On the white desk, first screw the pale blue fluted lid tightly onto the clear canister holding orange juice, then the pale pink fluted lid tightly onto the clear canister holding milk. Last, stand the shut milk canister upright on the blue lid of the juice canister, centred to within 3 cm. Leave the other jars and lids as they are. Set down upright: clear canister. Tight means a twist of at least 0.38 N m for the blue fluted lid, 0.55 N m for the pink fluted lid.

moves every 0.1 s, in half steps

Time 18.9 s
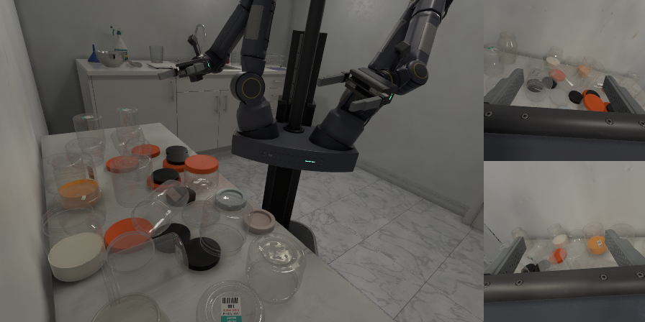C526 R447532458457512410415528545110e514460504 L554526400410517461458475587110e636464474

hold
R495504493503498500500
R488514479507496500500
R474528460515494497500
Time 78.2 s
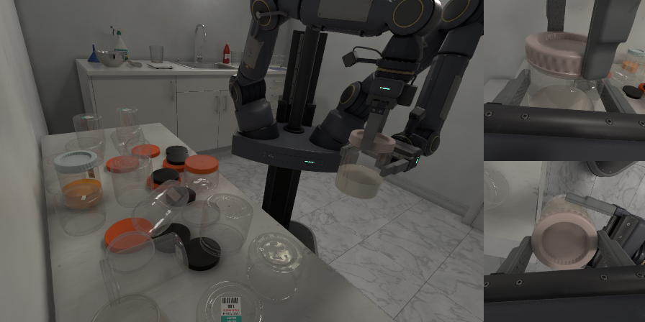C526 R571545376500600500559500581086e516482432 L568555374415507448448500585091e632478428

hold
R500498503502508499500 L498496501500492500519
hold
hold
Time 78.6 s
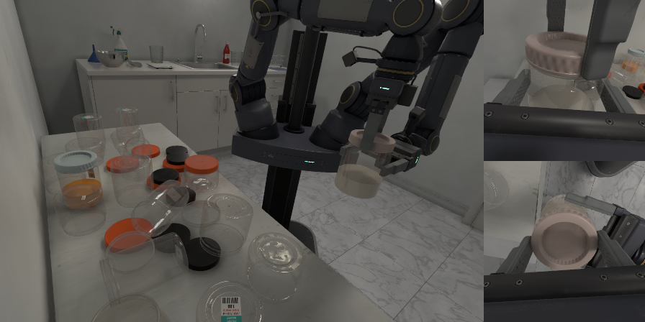C526 R571545376500600500559500581086e516482432 L568555374415507447447499585093e632477428

L499496498497494500500
R498498501
hold
R496496501 L501500504
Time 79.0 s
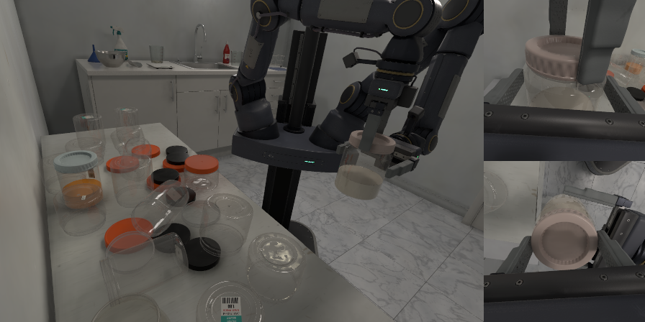C526 R571546376500600501562499579086e516482432 L568555374416507446445500584110e632477428

R485494493 L510500510
R468492486 L524498517
R438492477498504501500 L541498530
R408492476498510501500 L552500539
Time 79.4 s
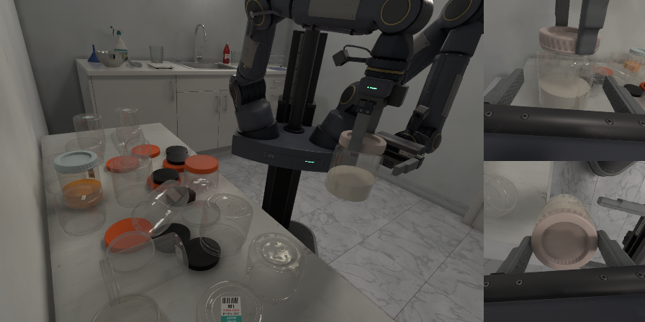C526 R561545372499600500563500577086e513482431 L575555378417507445445500584110e634477431

R387490491499518498500 L547498536
R382492509499526498500 L530498525
R376494518500530500500 L515498514
R378496521501530502500
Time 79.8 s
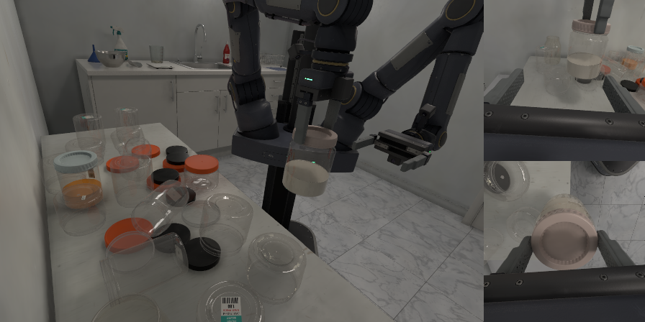C526 R536544373500600500577500564086e497477438 L581555382417507445445500584110e637476434

R375496524501530502500
R378496524500530500500
R381496522500528500500e458482549
R377496523500530500500
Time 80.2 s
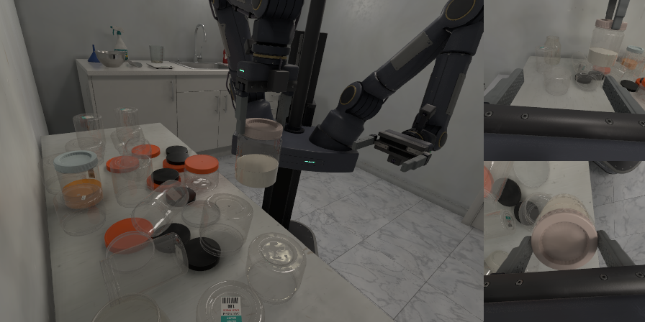C526 R509544378500600500589500545086e485472449 L581555382417507445445500584110e637476434

R380496523500530500500
R378496521501530502500
R377496523501530502500
R381496522500530500500
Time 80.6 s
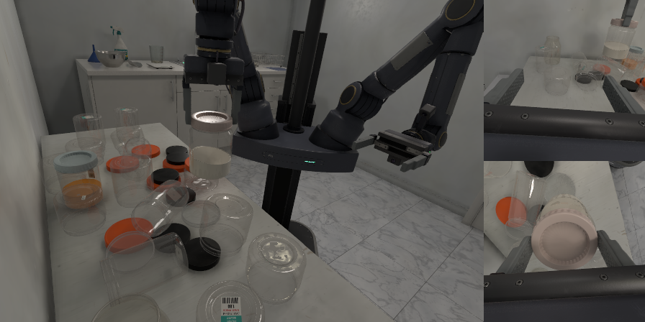C526 R483544382500600501597500524086e478470458 L581555382417507445445500584110e637476434

R380496523498530501500
R380496523498530501500
R380496523500530500500
R378496521500530500500
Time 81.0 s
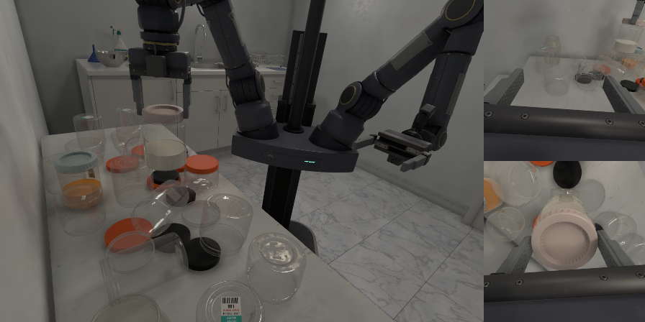C526 R457544387501600500600499501086e472471462 L581555382417507445445500584110e637476434

R383498521501530502500
R381498522501530502500
R381496522498530501500
R381496522498528501500
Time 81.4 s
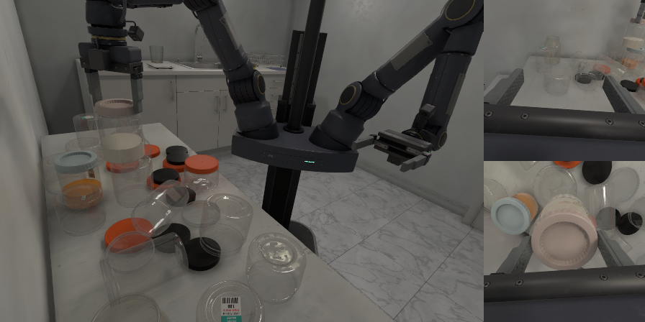C526 R433544390500600500598500481086e467474461 L581555382417507445445500584110e637476434

R384496522501528502500
R381498522501530502500
R386502521498530501500
R399508519498526501500e443558484
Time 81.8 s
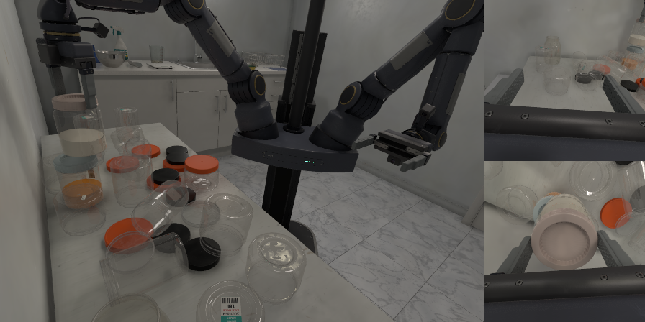C526 R405545395501600500591500458086e457483456 L581555382417507445445500584110e637476434

R438520512498514501500e455544495
R477532506501506502500e475522503
R500528503e487508506
R506518501e492504506
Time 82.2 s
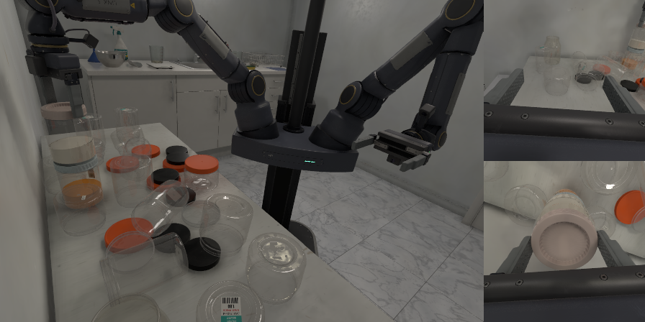C526 R399551396500600501588500453086e451490456 L581555382417507445445500584110e637475434

R503506500e497504502
hold
hold
hold
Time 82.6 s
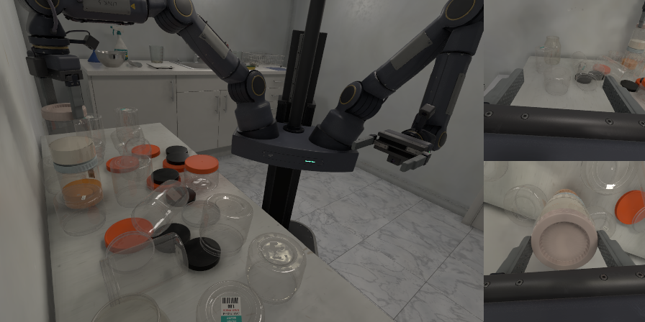C526 R399551396500600501588500453086e450490456 L581555382417507445445500584110e637476434

hold
hold
L503500500
hold
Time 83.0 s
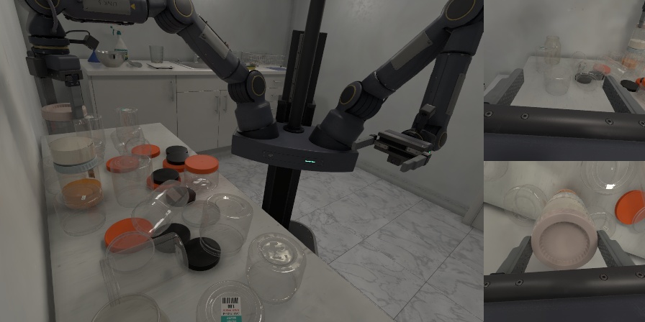C526 R399551396500600501588500453086e450490456 L581555382417507445445500584110e637476434

hold
hold
R503502500497500500523
hold
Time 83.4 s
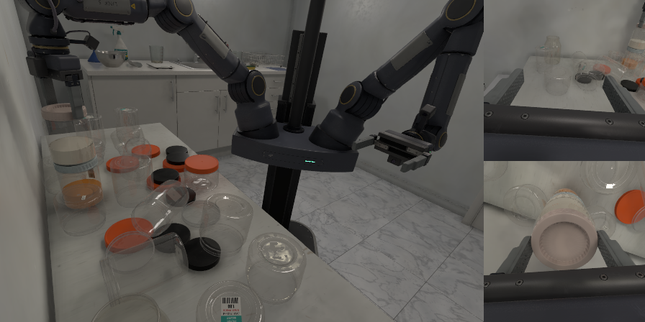C526 R399551396500600500588500453086e450490456 L581555382417507445445500584110e638476434

L502498503
hold
L501498502
R502498503
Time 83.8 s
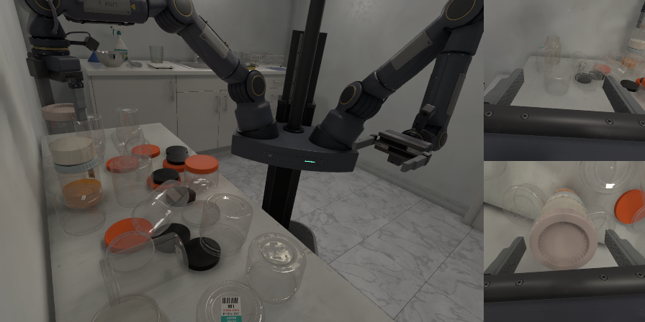C526 R400552396500600500588500453109e450490456 L581555382417507445445500584110e638476434

R504490509
R509480516
R523468530
R546462548
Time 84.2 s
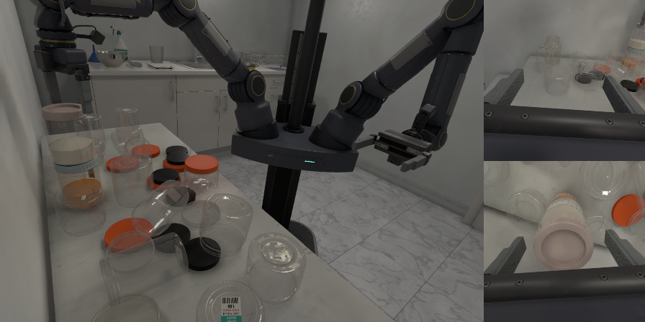C526 R403547401500600500588500453109e452486460 L581555382417507445445500584110e638476434

R565464562
R579472567
R583482566
R585484565e563450566
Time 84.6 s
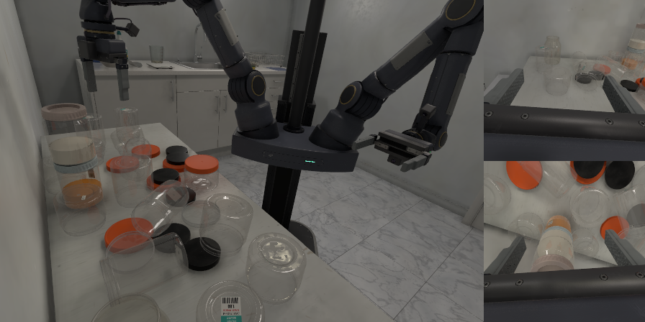C526 R420542415499600499588500453109e463472476 L581555382417507445445500584110e638476434

R571486556e559462549
R547490540e542476532
R526494523e523488516
R511498509
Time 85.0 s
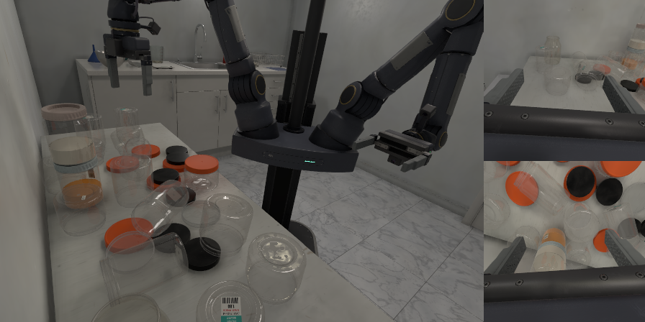C526 R429540422500600499588500453109e473466485 L581555382417507445445500584110e638476434

hold
hold
hold
hold
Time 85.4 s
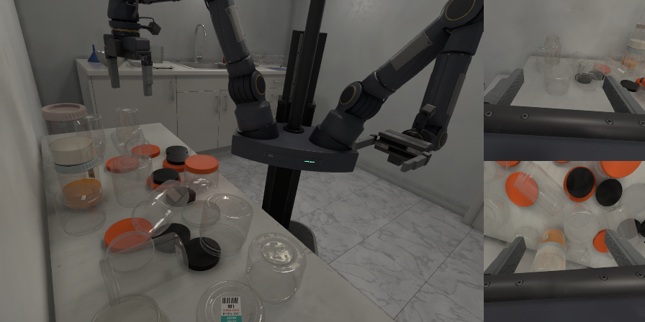C526 R429540422500600500588500453109e473466485 L581555382417507445445500584110e637476434

hold
hold
hold
hold
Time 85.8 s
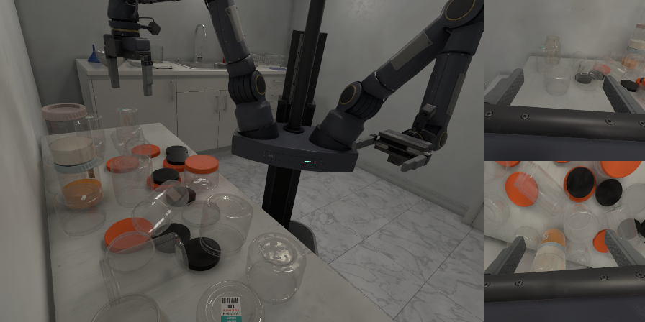C526 R429540422500600500588500453109e473466485 L581555382417507445445500584110e637476434

done
